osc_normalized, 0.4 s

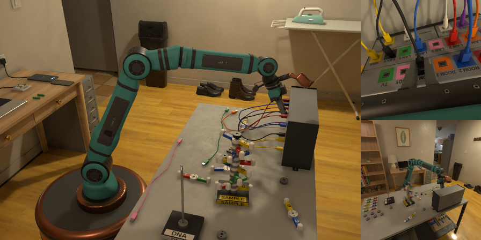R 911 270 188, 43 0 -90, -1 100 0, 15. Base. Camera 916 -1152 897, -29 83 -49, 95 32 -2

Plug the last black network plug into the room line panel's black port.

[0.046, 0.000, 0.002, 0.000, 0.000, 0.000, 1.00, -0.002, 0.000, 0.001]
